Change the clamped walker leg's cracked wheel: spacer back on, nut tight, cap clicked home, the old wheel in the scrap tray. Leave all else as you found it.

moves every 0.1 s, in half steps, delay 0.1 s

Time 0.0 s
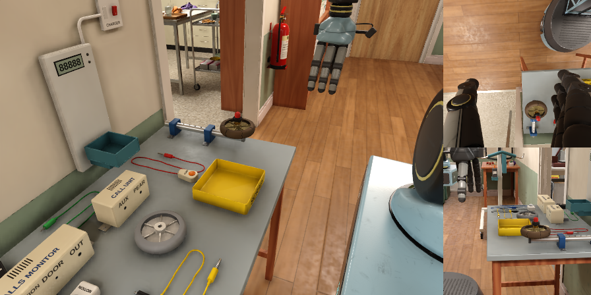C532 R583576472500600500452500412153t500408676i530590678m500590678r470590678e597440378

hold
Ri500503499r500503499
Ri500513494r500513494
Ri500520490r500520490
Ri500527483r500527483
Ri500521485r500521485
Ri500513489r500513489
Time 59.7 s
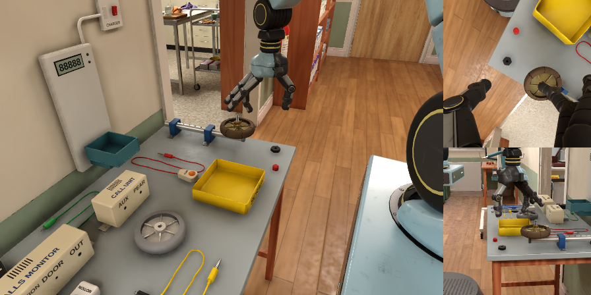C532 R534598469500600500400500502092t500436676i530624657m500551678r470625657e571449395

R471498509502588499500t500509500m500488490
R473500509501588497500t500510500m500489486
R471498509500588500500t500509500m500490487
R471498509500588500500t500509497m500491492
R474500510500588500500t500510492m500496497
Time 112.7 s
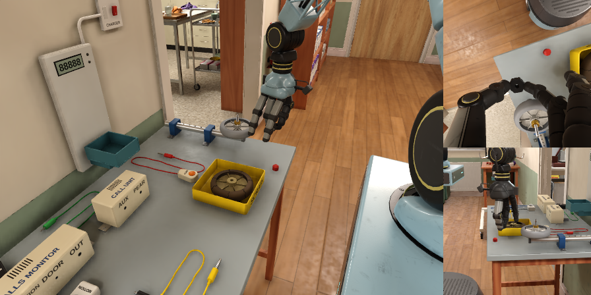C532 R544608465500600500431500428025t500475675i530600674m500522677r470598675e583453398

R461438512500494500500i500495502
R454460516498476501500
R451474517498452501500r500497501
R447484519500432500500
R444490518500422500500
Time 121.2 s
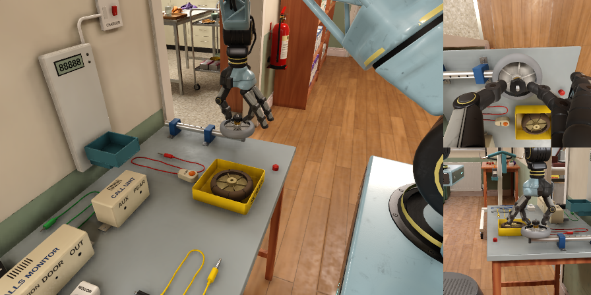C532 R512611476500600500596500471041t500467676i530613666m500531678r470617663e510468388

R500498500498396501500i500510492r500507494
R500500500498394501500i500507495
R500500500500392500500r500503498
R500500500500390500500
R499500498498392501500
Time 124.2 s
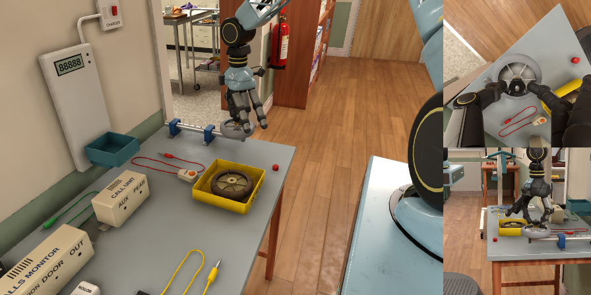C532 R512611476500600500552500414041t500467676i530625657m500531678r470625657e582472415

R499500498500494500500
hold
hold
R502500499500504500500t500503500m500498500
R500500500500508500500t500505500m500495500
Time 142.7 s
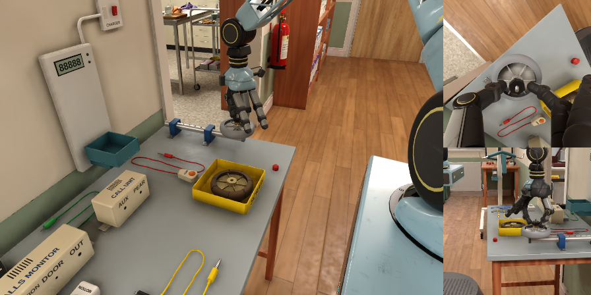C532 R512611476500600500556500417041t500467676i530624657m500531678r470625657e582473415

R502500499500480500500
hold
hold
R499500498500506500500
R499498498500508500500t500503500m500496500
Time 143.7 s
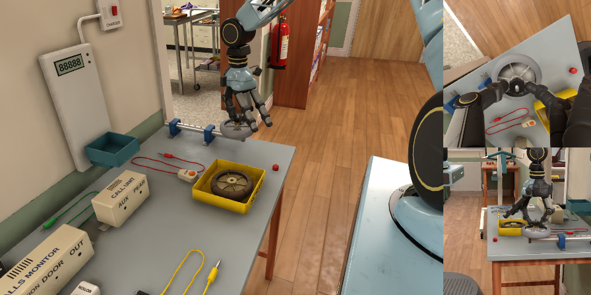C532 R512611476500600500556500417030t500472675i530624657m500525678r470625657e583474415

R500500500500536500500t500504500m500501500
R500500500500564500500t500510497i500499501m500483494r500497502
R500500500500588500500t500521491i500495504m500465484r500494505
R500500500502600499500t500530485i500491507m500454474r500493506
R502498499502602499500t500530486i500492506m500455475r500492506
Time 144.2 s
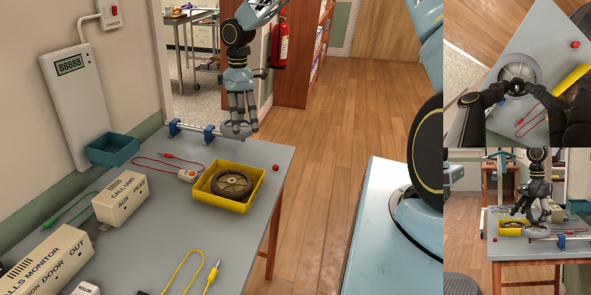C532 R511611476500600500501500400024t500475675i530619662m500522677r470620661e575469413

R502498499500604500500t500530486i500492506m500454475r500492506
R502498499500604500500i500492505m500455475r500492506
R501498497499606498500i500492505r500492505
R501498497501606497500i500492505r500492505
R501498497501608497500i500492505r500492505
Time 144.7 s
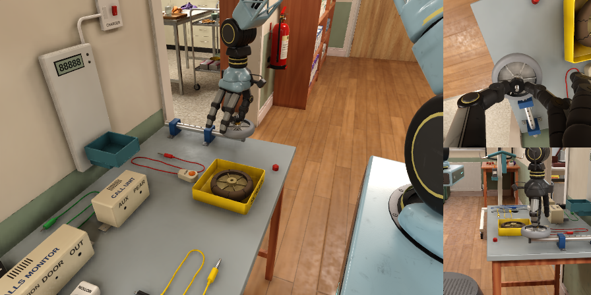C532 R512612476500600500421499438024t500475675i530607670m500522677r470607670e563464408

R500496496500608500500i500492505r500492505
R500498496500608500500i500492504
R500498496500608500500
R500498496499610498500e451490482
R498498496499612498500i500497501
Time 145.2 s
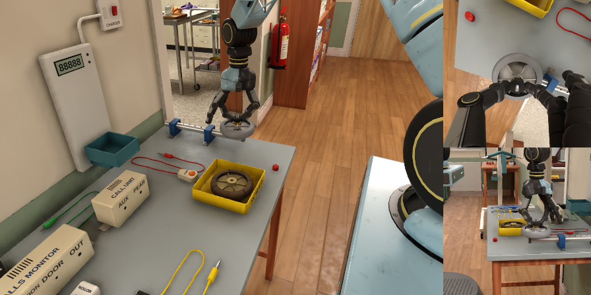C532 R512612476499600500404499527024t500475675i530597675m500522677r470599675e552461404

R498498496499612498500
R497498495499612498500
R497498495499612498500
R496498497499612498500
R496496497499612498500
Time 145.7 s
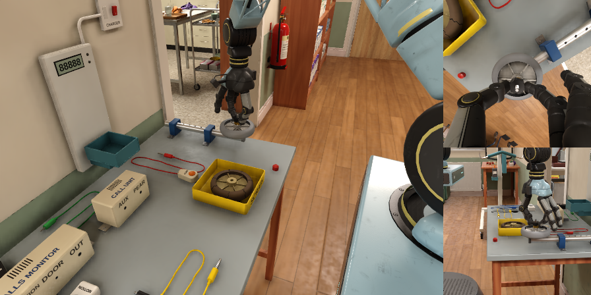C532 R512612476500600500469500595024t500475675i530595676m500522677r470599675e539461399

R496496497500612500500
R496498497502612499500
R495498498500610500500
R495498498499608498500
R496496500499608498500
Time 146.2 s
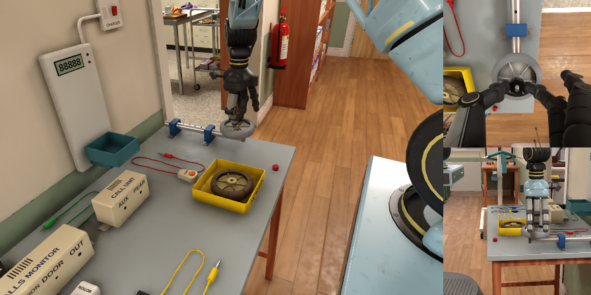C532 R512612476500600500560500580024t500475675i530595676m500522677r470599675e526462394

R496496500500608500500
R496498500500606500500e459512484
R496496502500606500500
R496496502500606500500
R498496501500606500500
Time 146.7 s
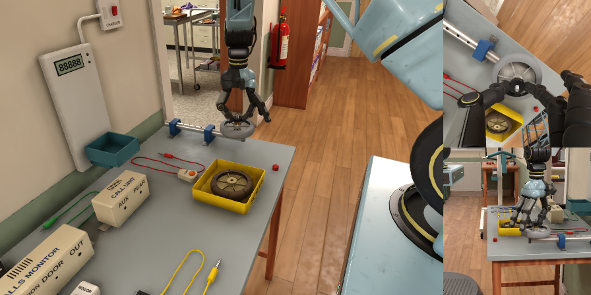C532 R512612476500600500600500499024t500475675i530595676m500522677r470599675e514466390

R498496501500604500500
R498498501500598500500
R498496501502586499500
R498496501500574500500
R498498501500566500500
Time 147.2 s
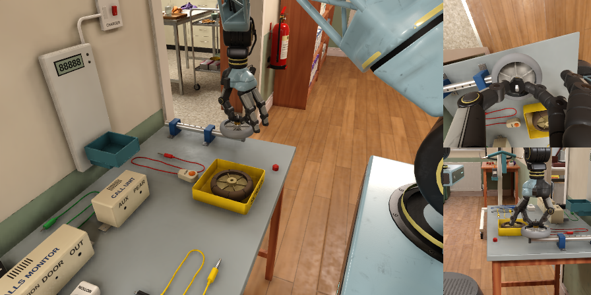C532 R511612475500600499570500428023t500476675i530595676m500522677r470599675e504471385

R504498505500560500500
R506498504502552499500
R510498506502540499500
hold
hold
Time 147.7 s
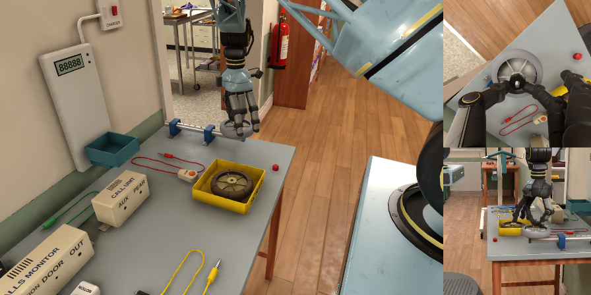C532 R510612475500600499538500408020t500477674i530595676m500520677r470599675e499474383

R516496506
hold
Rt500523490m500464482
Rt500509497m500485495
R516498506t500499500m500499500
Rm500500499
Rm500499499
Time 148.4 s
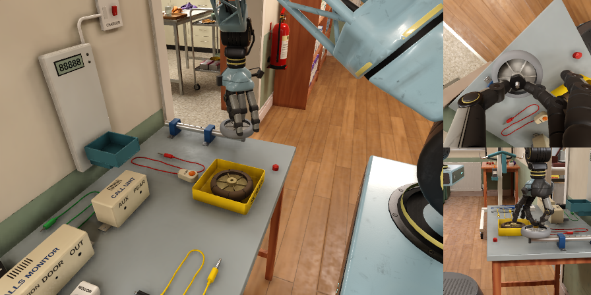C532 R511612475500600500538500407027t500474675i530595676m500524678r470599675e499474384

Rt500500499m500498499
Rt500499499m500498499
R502500499t500498499m500499499
hold
R499500498t500499500m500499499
hold
R500488500m500498499
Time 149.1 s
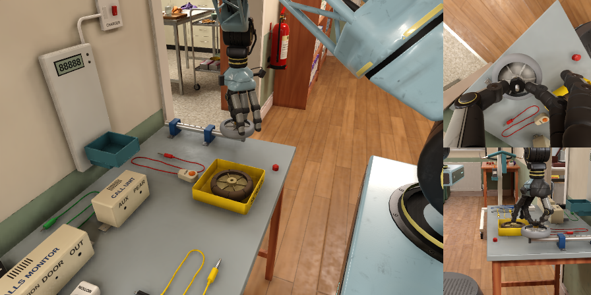C532 R512612476500600500538500407031t500472674i530595676m500525677r470599675e499474384

R502474499
R502458499
R501452497t500501500i500504498m500500499r500503498
R508458489500490500500t500499501i500515492m500503501r500514491
R518468478500478500500i500517491r500515490
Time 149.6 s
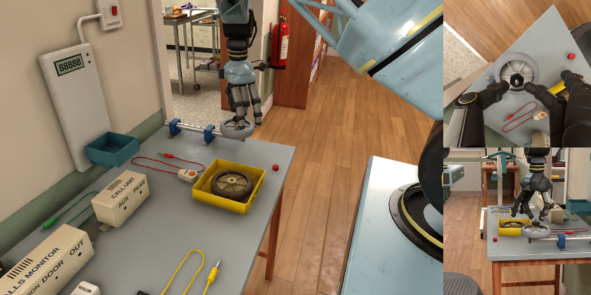C532 R512604475500600500538500408029t500472674i530597675m500524676r470601674e501469380

R533478457500466500500t500498501i500516490m500503502r500516489
R545486441500456500500i500514490m500502501r500513490
R556494424498450501500i500512491r500510492
R564498416498450501500i500509493m500501500r500506495
R567502414499452498500
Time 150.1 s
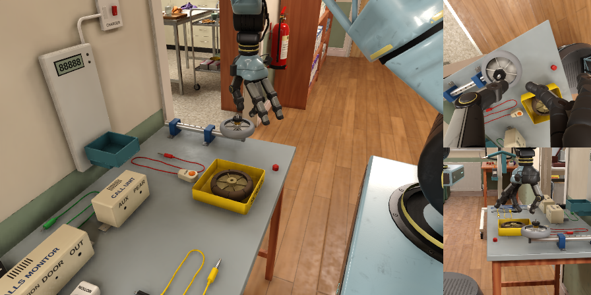C532 R522600462499600500567501426035t500470675i530621660m500528678r470622659e512455374

R565508413499454498500r500502499
R562522417499464498500i500501499
R557538426497476499500
R545556441497488499500
R532570456
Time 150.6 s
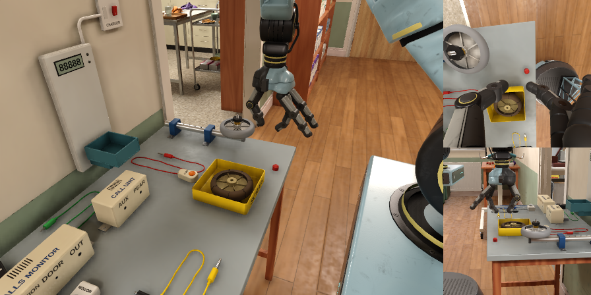C532 R538605442500600500587500451035t500470675i530624657m500528678r470625657e523446372

R519580475
R508578489
R503566496
R499548498
R500526500
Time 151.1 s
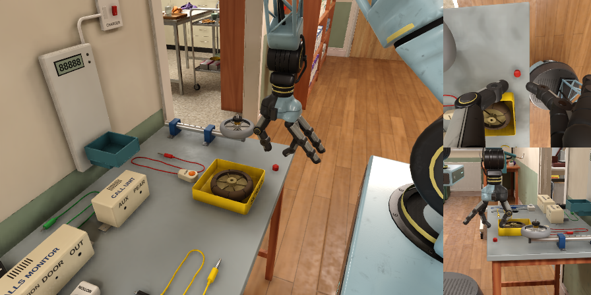C532 R541623437500600499587499451035t500470675i530624657m500529678r470625657e523454383

hold
hold
hold
R504510498
R506522499
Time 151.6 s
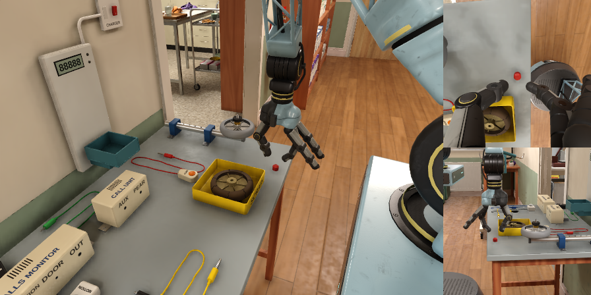C532 R541625437500600499587500451035t500470675i530624657m500529678r470625657e523455385

R506534499
R501538502
R500536500503500501500
R500530500
R502520499
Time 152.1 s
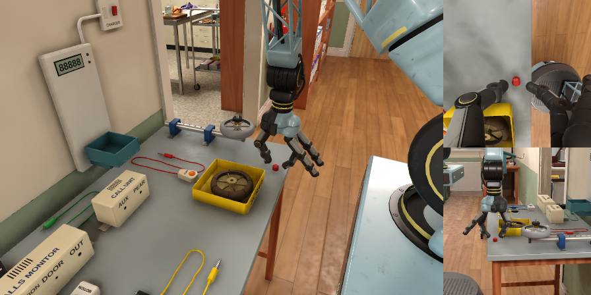C532 R542634438500600500587500451035t500470675i530624657m500529678r470625657e525460392

R499514498
hold
hold
Rt500501500m500499500
Rt500504500m500496500
hold
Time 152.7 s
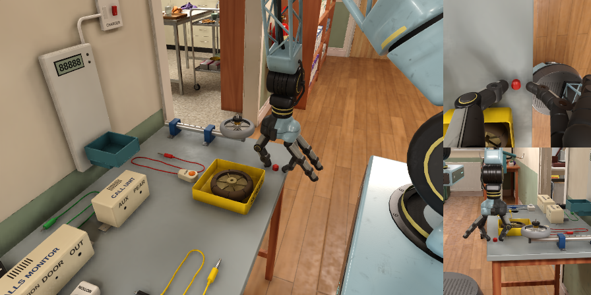C532 R542636437500600500587500451035t500470675i530624657m500528678r470625657e526461393

Rt500504500m500496500
Rt500504500m500496500
Rm500496500
Rt500504500m500496500
Rt500504500m500496500
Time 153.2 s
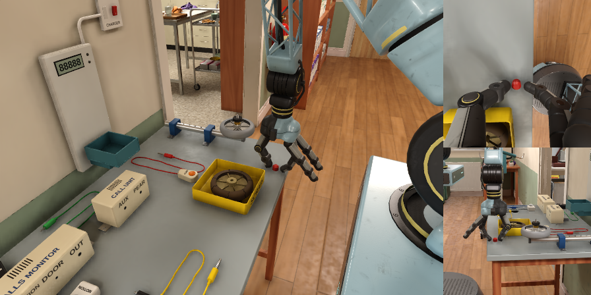C532 R542636437500600500587501451024t500475675i530624657m500523678r470625657e526461393

Rm500496500
Rt500504500m500496500
Rt500504500m500496500
Rt500501499m500498499
Rt500506498i500496504m500489496r500497503
Rt500511495i500493506m500482492r500493506
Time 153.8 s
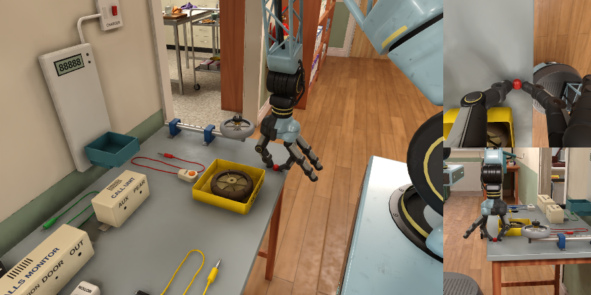C532 R542636437499600500587501451017t500478675i530624657m500519678r470625657e526461393

R502500499t500513495i500493506m500480492r500493506
R502492499t500514495i500492506r500492506
R500482500i500492506r500492506
R500472500i500492506r500492506
R500466500i500492505r500492505
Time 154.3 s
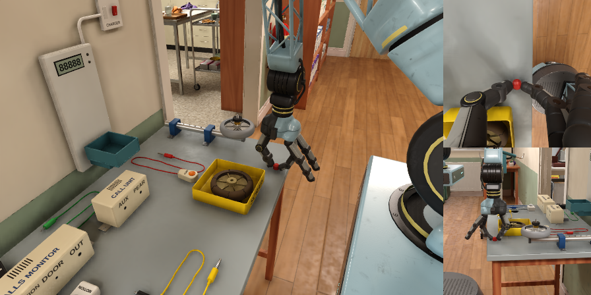C532 R542634437499600500587501451014t500480675i530613667m500517677r470613666e525459391

R500452500i500492505r500492505
R500436500
R498414501i500493504r500493504
R497400504
R491400513
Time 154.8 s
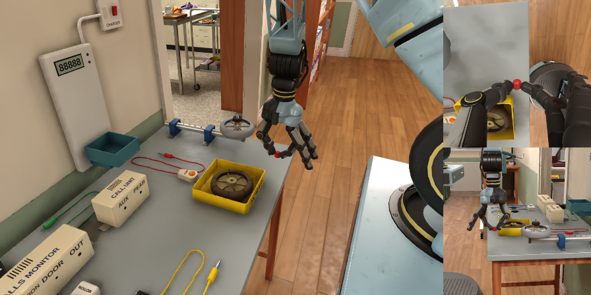C532 R542618437499600501587501451014t500480675i530602673m500517677r470602673e524449377

R481410525i500497501r500497501
R467428547
R453444563i500498501r500497501
R443462579i500497501r500496501
R435478587
